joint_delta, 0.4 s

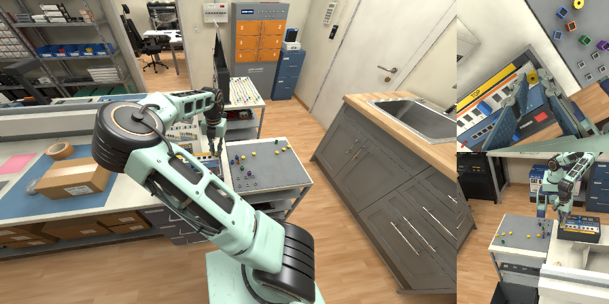R joints -58 56 -76 102 58 72 170, 513 70 137, 0 0 -100, -42 -91 0, 18. Torso joints 399. Base. Camera -2 118 676, 67 -14 -72, -21 -98 0

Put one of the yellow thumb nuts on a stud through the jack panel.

R500500500500500500500510 B500500500
